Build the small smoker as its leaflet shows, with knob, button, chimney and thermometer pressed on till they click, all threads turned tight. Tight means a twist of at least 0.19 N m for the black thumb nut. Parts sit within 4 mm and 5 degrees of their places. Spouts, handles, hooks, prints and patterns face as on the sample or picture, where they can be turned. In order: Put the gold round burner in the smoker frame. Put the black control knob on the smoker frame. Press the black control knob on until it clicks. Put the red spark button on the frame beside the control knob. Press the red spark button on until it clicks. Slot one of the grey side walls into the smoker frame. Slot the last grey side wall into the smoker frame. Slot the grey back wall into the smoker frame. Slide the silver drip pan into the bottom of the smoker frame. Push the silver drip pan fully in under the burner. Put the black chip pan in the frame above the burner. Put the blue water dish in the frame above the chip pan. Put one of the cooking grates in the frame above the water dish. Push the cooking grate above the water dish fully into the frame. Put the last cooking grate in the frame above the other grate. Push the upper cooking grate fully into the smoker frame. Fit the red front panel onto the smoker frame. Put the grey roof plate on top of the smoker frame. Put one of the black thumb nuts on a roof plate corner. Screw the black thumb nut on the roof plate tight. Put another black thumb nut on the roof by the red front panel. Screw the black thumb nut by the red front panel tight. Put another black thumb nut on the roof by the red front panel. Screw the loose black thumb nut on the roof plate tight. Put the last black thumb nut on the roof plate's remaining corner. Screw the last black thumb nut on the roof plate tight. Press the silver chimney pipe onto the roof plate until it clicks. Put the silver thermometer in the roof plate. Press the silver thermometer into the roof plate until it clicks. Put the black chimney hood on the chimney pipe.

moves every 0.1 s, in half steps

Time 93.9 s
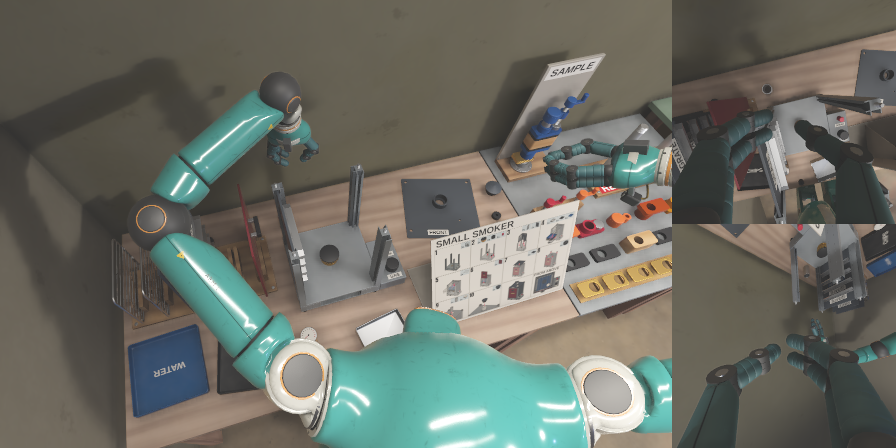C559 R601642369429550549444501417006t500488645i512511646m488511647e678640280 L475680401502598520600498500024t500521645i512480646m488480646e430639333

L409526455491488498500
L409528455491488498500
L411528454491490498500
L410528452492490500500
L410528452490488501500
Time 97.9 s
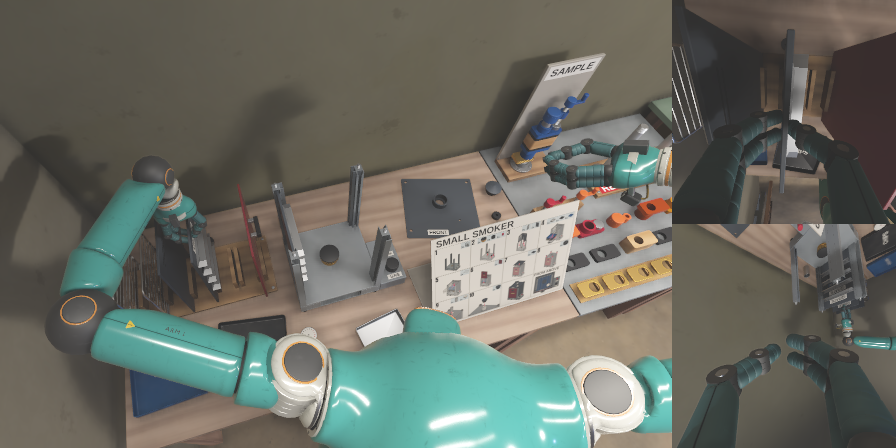C559 R601642369429550549444501417006t500488645i512511646m488511647e678640280 L413712370499600500596501527000t500510645i512492647m488492646e408645295

Lt500469478i500527485m500525485
Lt500469479
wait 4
L502496499
hold
hold
hold
R484500500 L500478500
R465500501 L500456500
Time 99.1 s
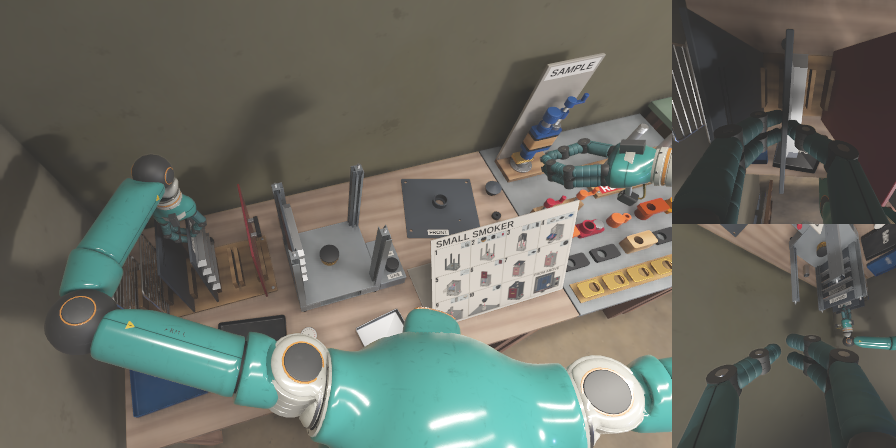C559 R599642370429550549444501417006t500488645i512511646m488511647e678640281 L413710370499600500596501527000t500509644i512493646m488493646e408645295

R443500503 L501440502
R431500505 L504434499500498500500
R424502504 L513432486498490499500
R426502504 L524438475498480499500
R441500504 L534450464499470498500
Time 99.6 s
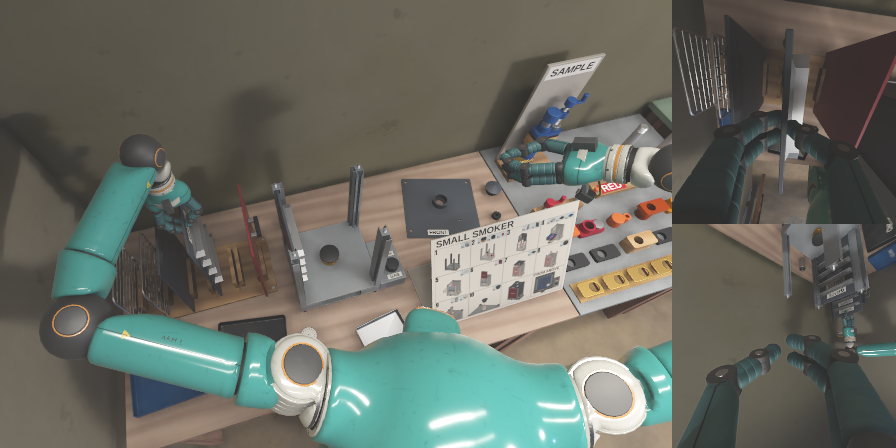C559 R582642371429550549444501417006t500488645i512511646m488511647e675639294 L415695367499600499594501534000t500509644i512493646m488493646e408643293

R461500502 L540458458500464500500
R482500501 L544460455498462501500
R494500500 L545460454498462499500
L545462454499462498500e497504476
Re499496496 L546462456499462498500
